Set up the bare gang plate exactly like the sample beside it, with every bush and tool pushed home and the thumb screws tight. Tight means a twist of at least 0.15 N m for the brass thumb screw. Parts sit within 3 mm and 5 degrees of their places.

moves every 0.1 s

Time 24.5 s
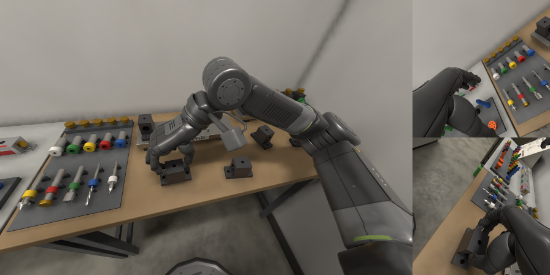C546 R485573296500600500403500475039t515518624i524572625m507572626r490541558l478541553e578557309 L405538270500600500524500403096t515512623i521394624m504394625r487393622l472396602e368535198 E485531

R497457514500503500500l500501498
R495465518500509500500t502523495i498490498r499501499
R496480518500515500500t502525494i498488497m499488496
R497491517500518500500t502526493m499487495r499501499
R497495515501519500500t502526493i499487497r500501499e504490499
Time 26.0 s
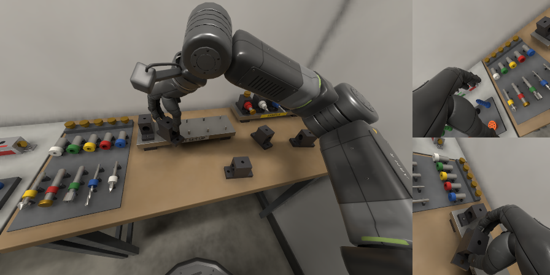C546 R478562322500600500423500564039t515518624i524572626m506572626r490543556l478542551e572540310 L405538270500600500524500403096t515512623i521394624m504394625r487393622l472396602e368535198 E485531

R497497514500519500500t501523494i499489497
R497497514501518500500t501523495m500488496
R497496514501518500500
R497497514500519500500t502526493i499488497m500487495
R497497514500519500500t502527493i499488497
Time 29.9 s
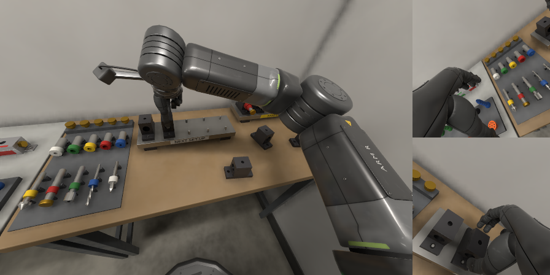C546 R473570337500600500476500597056t515511625i524582625m506582625r490541566l478539559e558537311 L405539270500600500524500403096t515512623i521394624m504394625r487393622l472396602e368535198 E485531

R502488499
R504480498t500499500i500501500m501501500
R511479493500495500500
R520485488500489500500
R525492485500486500500m500501500e533499497
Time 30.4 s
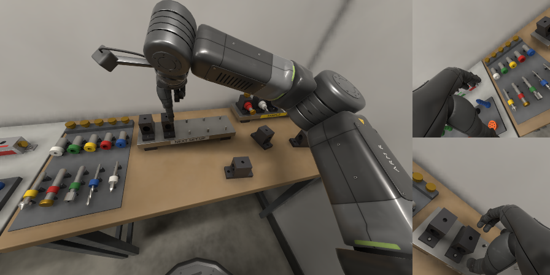C546 R476563336500600500471500596057t515511625i524583625m507583625r490540566l479539559e563535311 L405539270500600500524500403096t515512623i521394624m504394625r487393622l472396602e368535199 E485531

R525497485500484500500e533504497
R524498485500482500500e533508496
R524499485499482500500
R524498485499482500500
R525500485500482500500
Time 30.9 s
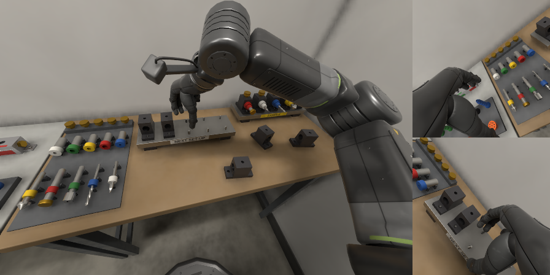C546 R490562327500600500440500580058t515511625i524583625m506583625r490540566l479539559e581538308 L405538270500600500524500403096t515512623i521394624m504394625r487393622l472396602e368535198 E485531

R525499486500482500500
R525499486500482500500
R524499486499483500500
R524499485499483500500
R524499485500482500500
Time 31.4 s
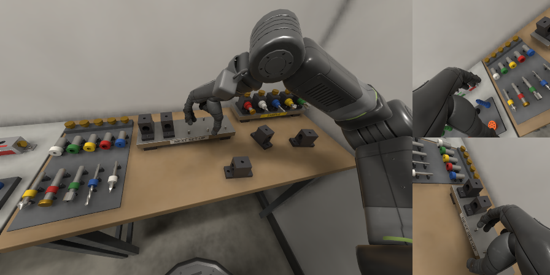C546 R502562320500600500419500558058t515511625i524583625m506583625r490540566l479539559e596544302 L405538270500600500524500403096t515512623i521394624m504394625r487393622l472396602e368535198 E485531

R524499485500482500500
R524499485499482500500
R524499486499482500500
R524499486500482500500
R524499485500482500500e519504485
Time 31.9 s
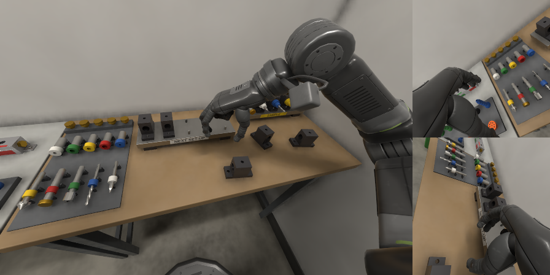C546 R516562311500600500403500524058t515511625i524583625m506583625r490540566l479539559e607549295 L405538270500600500524500403096t515512623i521394624m504394625r487393622l472396602e368535199 E485531

R524499485500482500500
R524500485499482500500
R523506486499484499500
R521512487500486500500
R515517491500491500500
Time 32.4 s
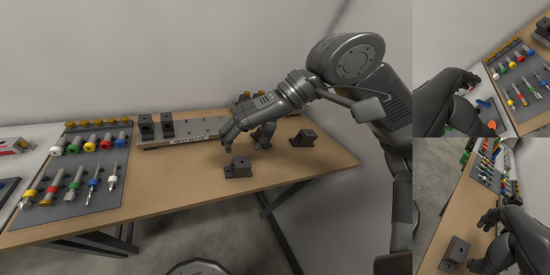C546 R528564304499600500400499493058t515511625i524583625m506583625r490540566l479539559e616552286 L405538270500600500524500403096t515512623i521394624m504394625r487393622l472396602e368535199 E485531

R508518495500496500500
R503512498
R501504499
hold
hold
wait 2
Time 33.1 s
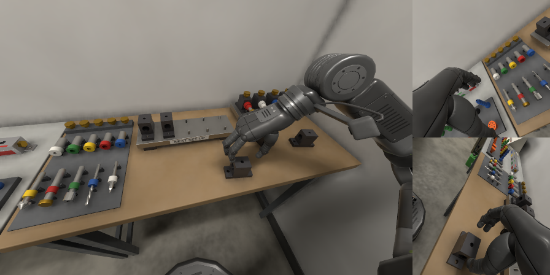C546 R530570303500600500401500490058t515511625i524583625m506583625r490540566l479539559e619554283 L405538270500600500524500403096t515512623i521394624m504394625r487393622l472396602e368535199 E485531

R500499499
hold
hold
R500499499
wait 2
R499508500500499499500
R499516500
R499519500
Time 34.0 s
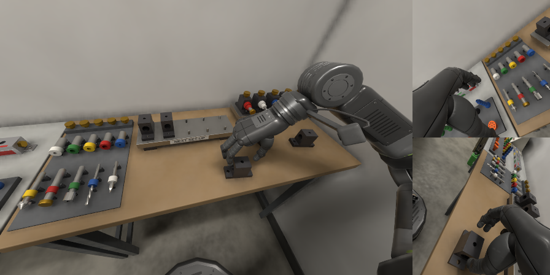C546 R529575303501600500401501489058t515511625i524583625m506583625r490540566l479539559e619556283 L405538270500600500524500403096t515512623i521394624m504394625r487393622l472396602e368535199 E485531

R500517500
R501510499
R501502499
hold
Rt500502500i500497500m500497500
Rt500508500i500491500m500492500
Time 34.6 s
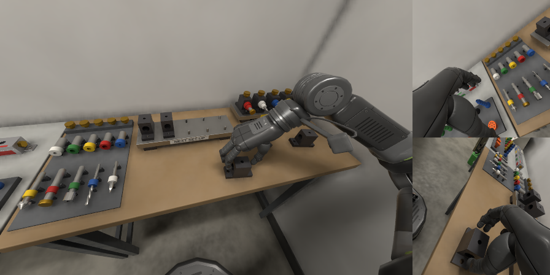C546 R529578303500600500401500489056t515511625i524582625m506582625r490540566l479539559e620557282 L405538270500600500524500403096t515512623i521394624m504394625r487393622l472396602e368535199 E485531

Rt500512500i500488500m500488500
Rt500511500i500489500m500489500
Rt500499500i500495500m500495500
Rt501507498i499496499m500497499
Rt502525493i498488497m499490496r500500497l500500498
Rt504542485i497480494m499482493
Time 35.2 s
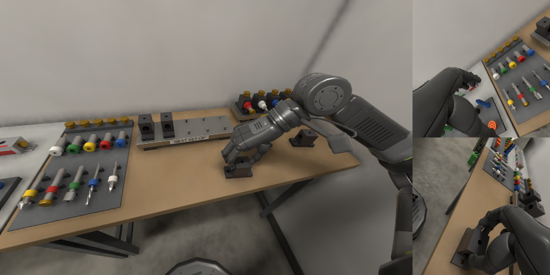C546 R529578303500600500401500489039t515519624i524572625m506573625r490541565l478539559e620557282 L405538270500600500524500403096t515512623i521394624m504394625r487393622l472396602e368535199 E485531

Rt505545482i497478493m499480492r500500497l501500497
Rt505545482i498476493m499478492r500500497
Rr500500497l501501498
Rt505541485i498478494m500480493r500500497l501501498
Rt504537488i498481495m500482494r500500497l500500498
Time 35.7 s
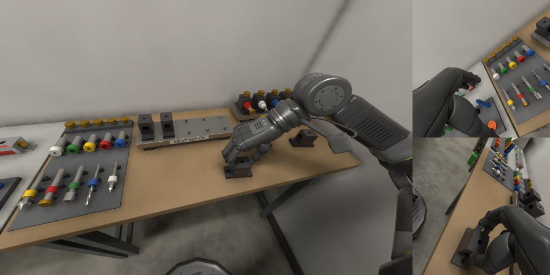C546 R529578303500600500401500489038t515519624i524572625m507572625r490540561l479540555e620557282 L405538270500600500524500403096t515512623i521394624m504394625r487393622l472396602e368535199 E485531

R500498499t503530491i498484496m500486495l500500498
R500490499t502525494i499487497m499489497r500501497l500500498
R499479500t502522495i498489498m499490497l500501498
R494465505500501500500t501520496m499491497l500501498e488488515
R488457510500503500500t501519496i499490498r499501498e482484521
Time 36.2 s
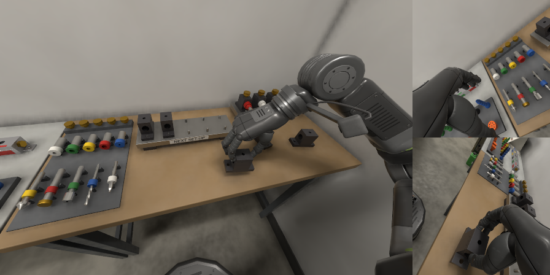C546 R527569304501600500400501490039t515519624i523572626m506572625r490541557l479541552e617555285 L405538270500600500524500403096t515512623i521394624m504394625r487393622l472396602e368535198 E485531

R483466515500509500500t502521495i499489497m500490497l500501499
R481480517500515500500t502525494i499487497m500489496r499501499
R482491516500518500500t503529492i498485496m500487495r500501499
R483495515501519501500t503531491i498484496m499486495
R484497515501519501500t503532491m499485495
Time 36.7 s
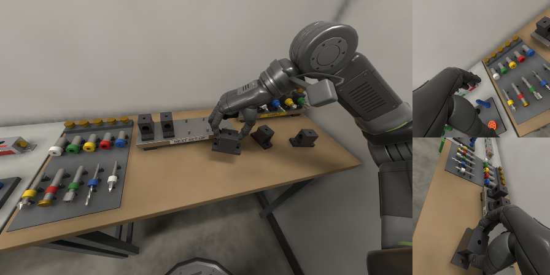C546 R518562314500600499402500520038t515519624i523572625m506572625r490543556l478542551e609549293 L405538270500600500524500403096t515512623i521394624m504394625r487393622l472396602e368535198 E485531

R484497514501519500500r500501500
R484497514501519500500
R484497514501519500500t503531491m500486495
R484497514500518500500t502529491i499485496m500487495
R484496515500518500500t502528493m500487496
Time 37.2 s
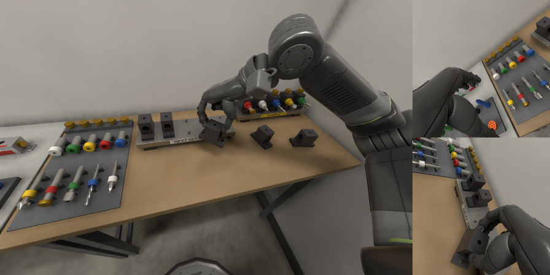C546 R509562322500600499415501552038t514519624i524572625m506572625r490543556l478542551e601546299 L405538270500600500524500403096t515512623i521394624m504394625r487393622l472396602e368535198 E485531

R485497514501519500500e484489509
R484497514501519501500t502527493i499486497
R484496514501518501500t502526493i498487497m499488496
R484496515501518500500t502524494i498488497m499489496
R485497515500519500500
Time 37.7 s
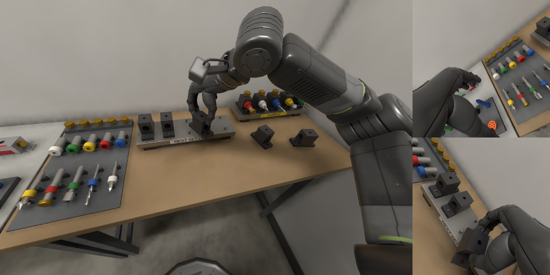C546 R500562331500600500438500578039t514519624i524572626m506572625r490543556l478542551e590541304 L405538270500600500524500403096t515512623i521394624m504394625r487393622l472396602e368535198 E485531

R485497514500519500500
R484497514501519500500t502525494i499487497m500488496
R484496514501518500500
R486497513501517500500t502526493
R488497512501515500500
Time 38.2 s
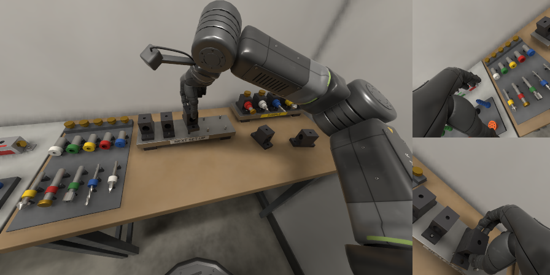C546 R491562339500600500468500595038t514519624i524572626m507572625r490543556l478542551e577537308 L405538270500600500524500403096t515512623i521394624m504394625r487393622l472396602e368535198 E485531

R492502508500511500500
R496505504500507500500m499487496
R499504501t503527493i499486497
hold
hold
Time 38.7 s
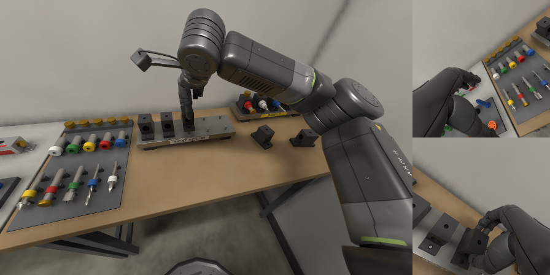C546 R489565341500600500476500597038t514519624i525572626m506572625r490543556l478542551e572538309 L405538270500600500524500403096t515512623i521394624m504394625r487393622l472396602e368535198 E485531

hold
Rt503526494i498487497
hold
R501499500500501500500t502525494m500488496e499499500
R501501500e499499500
R501503499499501500500e500501500
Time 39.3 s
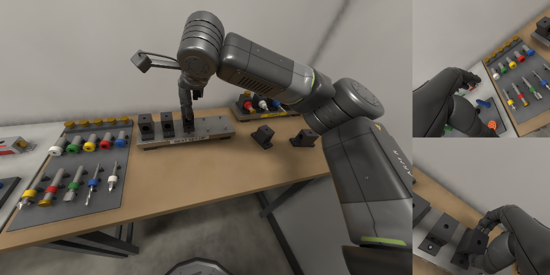C546 R489565341500600500477500597039t514519625i524572626m507572625r490543556l478542551e572537309 L405538270500600500524500403096t515512623i521394624m504394625r487393622l472396602e368535198 E485531

R501504499e501502500
R501505499t502524494i498488497
R501507499t502518496i499491498m499491497
R501504499t501506499i500497499m500497499
Rt500499500i500501500m500501500
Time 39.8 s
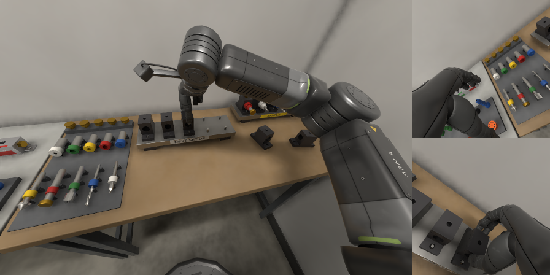C546 R489570341500600499478501597039t514518625i524572626m507572625r490543556l478542551e572539310 L405539270500600500524500403096t515512623i521394624m504394625r487393622l472396602e368535198 E485531

Rt500499500
Rt500499500i500502500m500502500
Rt500498500i500502500m500502500
Rt500495500i500506500m500506500r500499501l500499501
Rt501493500i500508500m500508500r500500503l500500503
Rt501495500r500498506l501498505
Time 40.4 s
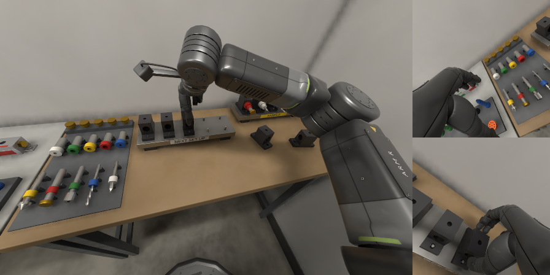C546 R489570341500600499477501597052t514513625i524579626m507579626r490542557l478541552e572539310 L405539270500600500524500403096t515512623i521394624m504394625r487393622l472396602e368535198 E485531

Rt501498500r500499503l500499503
Rr500498506l501498505
Rt500501500r500499505
Rl501499503
Rl500500502
Rm499499500l500500501
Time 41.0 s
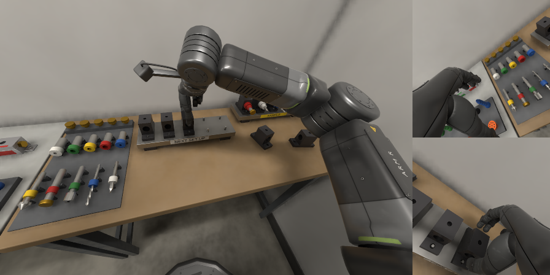C546 R489570341500600499477501597057t515511625i524583626m507583626r490540566l479539559e572539310 L405539270500600500524500403096t515512623i521394624m504394625r487393622l472396602e368535198 E485531

R501497499
R502488499
R506479499t500499500i500501500m500501500
R521479498501498500500
R539485497501497500500
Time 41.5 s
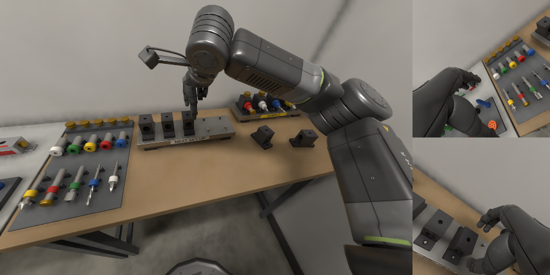C546 R495563341501600500476500597058t515511625i524583626m506583626r490540566l479539560e575537309 L405539270501600500524500403096t515512623i521394624m504394625r487393622l472396602e368535198 E485531

R551492497500496501500e548504486
R554497497500494501500e550507482
R554499496500494500500e550510478
R554499495500494500500e548510474
R554499496500494500500
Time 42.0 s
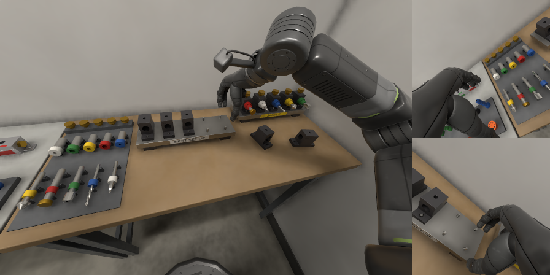C546 R523561339499600500466499594058t515510625i524583626m506583626r490540566l479539560e601541298 L405538270500600500524500403096t515512623i521394624m504394625r487393622l472396602e368535198 E485531

R556499496499494500500
R556499496499494500500
R554500496500495500500
R549505497500495500500
R542511497500496499500
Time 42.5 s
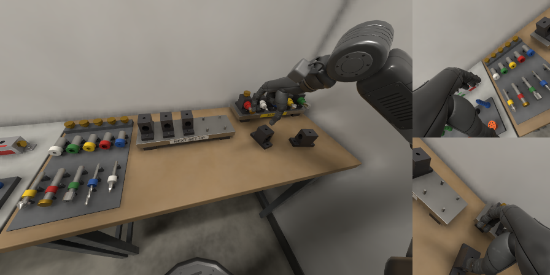C546 R552563337499600500456500590058t515510625i524583626m506583626r490540566l479539560e622547279 L405538270500600500524500403096t515512623i521394624m504394625r487393622l472396602e368535199 E485531

R528518498500498499500
R513519498500499500500
R505512499
hold
R500499499
hold
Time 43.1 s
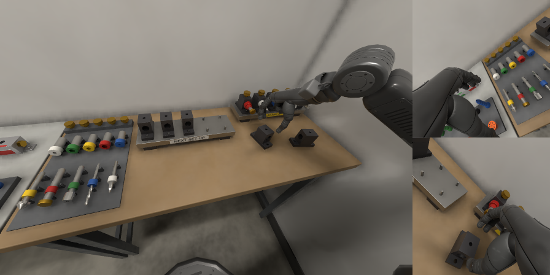C546 R557570337500600500455500589058t515510625i524583626m506583626r490540566l479539560e627550271 L405538270500600500524500403096t515512623i521394624m504394625r487393622l472396602e368535199 E485531

R499501499
R499508500
R498515500
R499518500
R500517499
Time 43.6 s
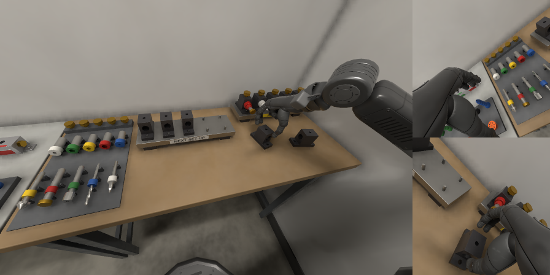C546 R557576337500600500455500589058t515510625i524583626m506583626r490540566l479539560e628551270 L405538270500600500524500403096t515512623i521394624m504394625r487393622l472396602e368535199 E485531

R500509499
R500502499
hold
Rt500502500i500497500m500497500
Rt500508500i500492500m500491500
Rt500512500i500488500m500488500
Rt500511500i500489500m500489500
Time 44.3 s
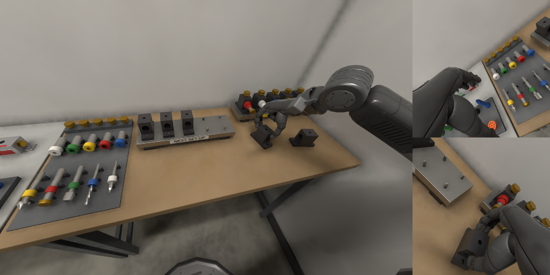C546 R557578337500600500455500589045t515516625i524576626m506576626r490540566l479539560e628552270 L405538270500600500524500403096t515512623i521394624m504394625r487393622l472396602e368535199 E485531

Rt500504500i500494500m500494500
Rt500507498i499496499m500496498
Rt502525493i498488497m500488495r500500498l500500498
Rt504541485i497480494m499481492r500500497l501500497
Rt505543484i498479494m499479492
Rt505543483i498477493m499478491r500500497l501501497
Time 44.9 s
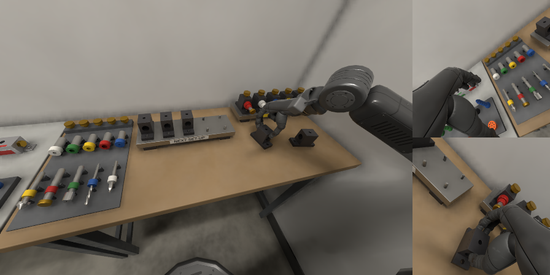C546 R557578337500600500455500589038t515520624i524572625m506572625r490540563l479539557e628552270 L405538270500600500524500403096t515512623i521394624m504394625r487393622l472396602e368535199 E485531

Rt504541484m500478492r500500497
Rt504538487i498480495m500480493l500500498
Rt503533489i498482495m499483494r500500497l500500498
Rt502529492i498485496m499485495l500500498
Rt502524494i498487497m499487496r500501497l500501498
R500494499t501520496i499489498m500489497l500501498
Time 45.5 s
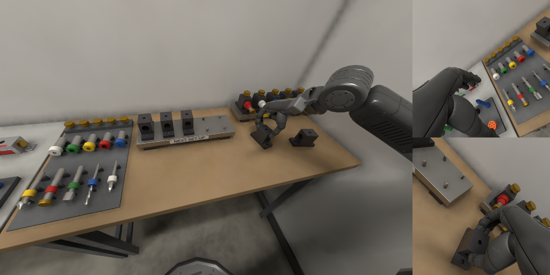C546 R557578337500600500455500589038t515519624i524572625m506572625r490540559l479540553e628552270 L405538270500600500524500403096t515512623i521394624m504394625r487393622l472396602e368535199 E485531

R500485499t501518496i499490498m500490497r500501498
R495472500e494491510
R486460501t502520496r499501499l500501499
R472459503501502500500t502525494i499488497m499488496
R458471505500504500500t502528493i498486497m499486496r499501499
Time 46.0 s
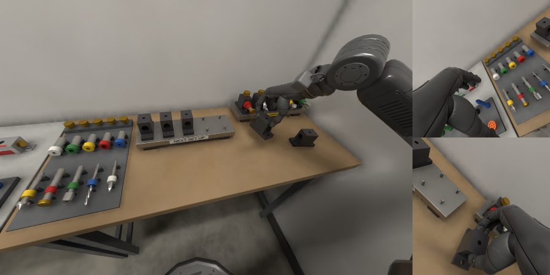C546 R553567338500600500455500590039t515518625i524572626m507572626r490542557l478541551e623548277 L405538270500600500524500403096t515512623i521394624m504394625r487393622l472396602e367535198 E485531

R449485506500506500500t503529492m499486495r500501499
R447493507500507500500
R447496507500508500500t502528493e459488535
R447497506501508500500e456488532
R448496505501507500500t502526493m500487495e455488528
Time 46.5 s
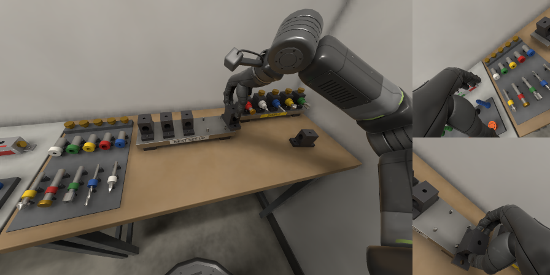C546 R522562342500600500468500595038t515519625i523572626m506572626r490543556l478542551e602542298 L405538270500600500524500403096t515512623i521394624m504394625r487393622l472396602e368535198 E485531

R452497505500506500500t502525494i499487497m500488496e455491524
R463499505500505500500e463494517
R477504503501504500500t501523494i499488497e477499510
R490505501i499489497m500489496e491501504
R498501499t501522495
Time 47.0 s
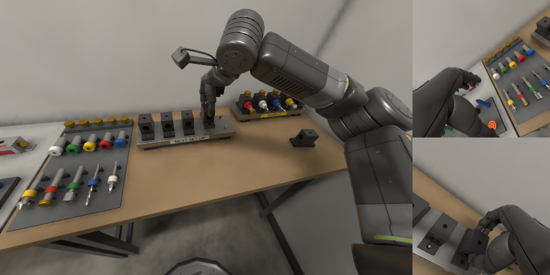C546 R505564345500600500476500597039t515518624i524572626m506572626r490543556l478542551e586539306 L405538270500600500524500403096t515512623i521394624m504394625r487393622l472396602e368535198 E485531

Rt501524494
Rt502526493i499488497m499487495
Rt502527493i499487497
R501498500
R500500500499500501500t502528493i498487497
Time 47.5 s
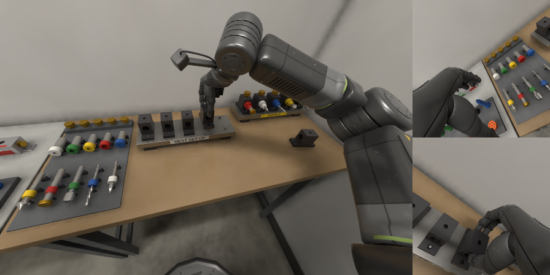C546 R505564345500600500476500597038t515519624i524572625m506572626r490543556l478542551e586540306 L405538270500600500524500403096t515512623i521394624m504394625r487393622l472396602e368535198 E485531

R500503499
R500505499
R501506499t502527493
R501506499
R501506499t501514498i499493499m500493498
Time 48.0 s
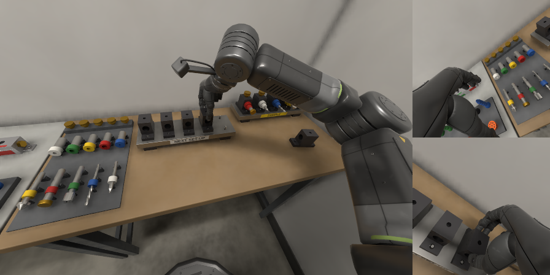C546 R505569345499600499476500597038t515519625i524572625m506572626r490543556l478542551e586542306 L405538270500600500524500403096t515512623i521394624m504394625r487393622l472396602e368535198 E485531

Rt500501500i500499500m500499500
Rt500499500i500501500m500501500
Rt500499500i500502500m500502500
Rt500499500i500502500m500502500
Rt500498500i500503500m500503500
Rt500493500i500508500m500508500r500500503l500499503
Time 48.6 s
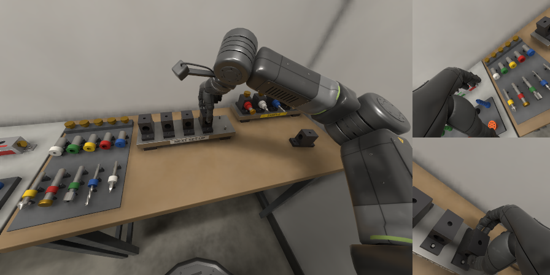C546 R504570345499600499476500597044t515516625i524575626m506575626r490543556l478542551e586542306 L405538270500600500524500403096t515512623i521394624m504394625r487393622l472396602e368535198 E485531

Rr500499504
Rt500496500r500498507l501498506
Rt500500499
Rt500501500r500500504l500500503
Rr500500502l500500502
Rm500500499r500500502l500500502
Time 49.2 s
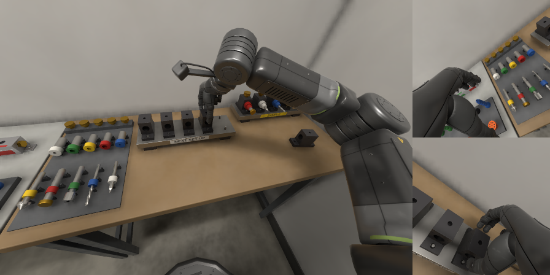C546 R504570345499600499476500597056t515511625i524582626m506582626r490541564l478540558e586543306 L405538270500600500524500403096t515512623i521394624m504394625r487393622l472396602e368535198 E485531

hold
Rr500500502
R502493499
R502482499
R511478498500497500500t500499500i500501500m500501501
R526482497500491500500
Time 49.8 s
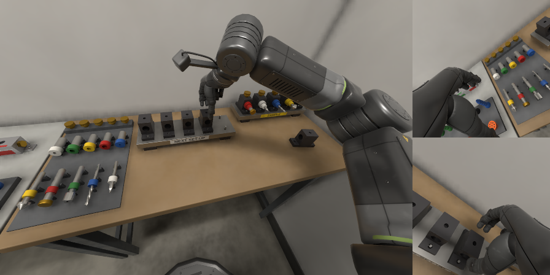C546 R506564345499600499474501597056t515511625i524582626m506582625r490541566l478540559e587540306 L405538270500600500524500403096t515512623i521394624m504394625r487393622l472396602e368535198 E485531

R538489496500486501500m500501500
R543495495500483501500e543507477
R543498495501482500500
R543499495501482500500
R543500495500481500500
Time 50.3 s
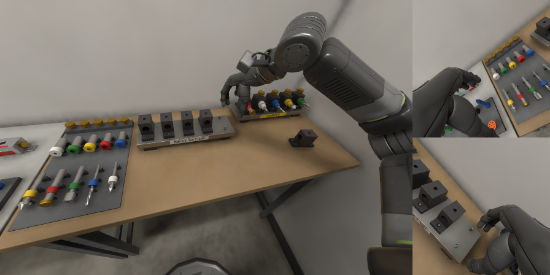C546 R528562343499600500447499585058t515510625i524583626m506583625r490541566l478540559e608545294 L405539270500600500524500403096t515512623i521394624m504394625r487393622l472396602e368535199 E485531

R542499495500481500500
R542499495500481500500
R543499495500481500500
R543499495500481499500
R542499496500482499500
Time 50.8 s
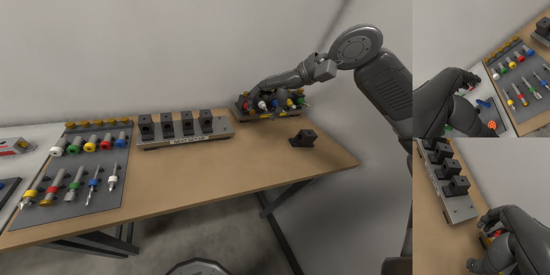C546 R550562340499600500420499561058t515510625i524583626m506583625r490541566l478540559e621550280 L405539270500600500524500403096t515512623i521394624m504394625r487393622l472396602e368535199 E485531

R542499496500481500500
R542499495500481500500
R543498495500481500500
R542499495500481499500
R542499495500481499500
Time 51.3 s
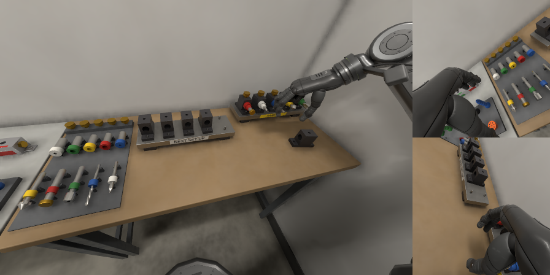C546 R573562338499600500404499529058t515510625i524583626m506583625r490541566l478540559e626551273 L405539271500600500524500403096t515512623i521394624m504394625r487393622l472396602e367535199 E485531

R541499495500481499500e501496499
R540502495500482499500
R538507495500483499500
R531514496500487499500
R518520497500493499500
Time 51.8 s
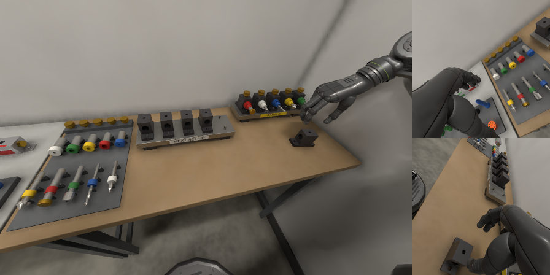C546 R594565336499600500400499498058t515510625i524583626m506583625r490541566l478540559e626550272 L405538270500600500524500403096t515512623i521394624m504394625r487393622l472396602e367535199 E485531

R508517498
R502508499
hold
R499498499500500500500
R499498499
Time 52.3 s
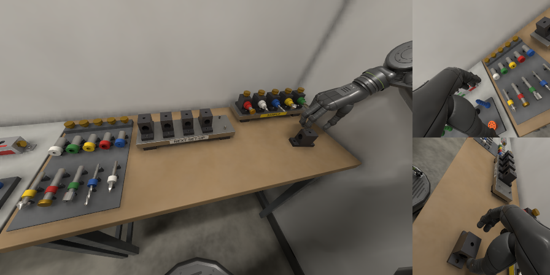C546 R596570335500600500400500496058t515510625i524583626m506583625r490541566l478540559e627551271 L405538270500600500524500403096t515512623i521394624m504394625r487393622l472396602e368535199 E485531

R498503500
R497511501
R497517501
R498518500
R499513499
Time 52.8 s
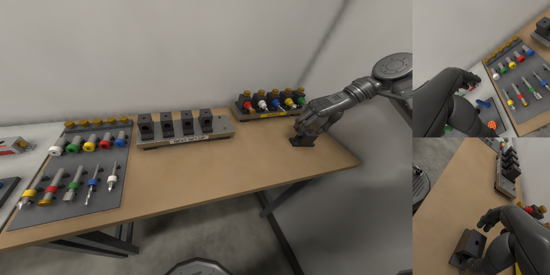C546 R595577336500600500400500496058t515510625i524583626m506583625r490541566l478540559e628553270 L405538270500600500524500403096t515512623i521394624m504394625r487393622l472396602e367535199 E485531

R500505498
R500500499
hold
Rt500505500i500495500m500495500
Rt500511500i500489500m500489500
Rt500511500i500488500m500488500
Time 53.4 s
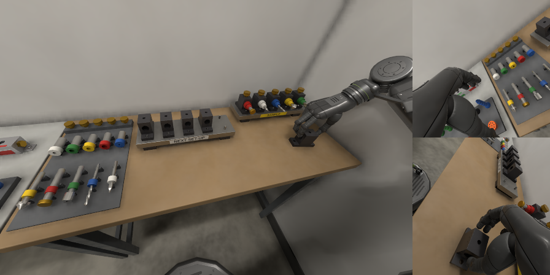C546 R595578336500600500400500496050t515514625i524578626m506579625r490541566l478540559e628553269 L405538270500600500524500403096t515512623i521394624m504394625r487393622l472396602e367535199 E485531

Rt500510500i500495500m500493500
Rt500498500i500498500m500495500
Rt501516497i499491498m500493498r500500499l501500499
Rt503533489i498482495m499485494r500500497l501500498
Rt505546481i497477492m499480491
Rt504542483i498479493m499481492r500500497l501500497
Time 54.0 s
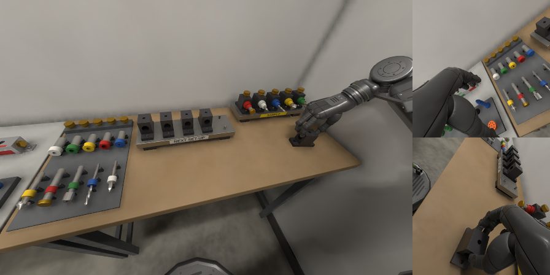C546 R595578336500600500400500496038t515519624i523572625m506572625r490541564l479540557e628553269 L405538270500600500524500403096t515512623i521394624m504394625r487393622l472396602e367535199 E485531

Rt504542485i498477494m500480493r500500497
Rt504539486i498478494m500481493l500500498
Rt504535488i498481495m499483494r500500497l500500498
Rt503530492i498484496m499486496l500500498
Rt502524494i498487497m499489497r500500497l500501498
Rt502520496i499489498m500491498r500501497l500501498
